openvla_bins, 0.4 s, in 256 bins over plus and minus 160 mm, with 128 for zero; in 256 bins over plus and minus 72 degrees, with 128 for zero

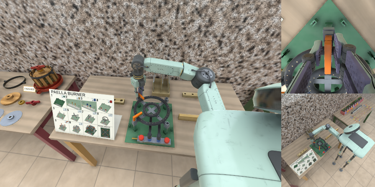R -13 1 872, 1 70 71, 78 -45 43, 21. Base. Camera 785, -3 -70 -72

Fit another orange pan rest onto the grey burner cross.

128 120 120 128 128 128 44 128 128 128
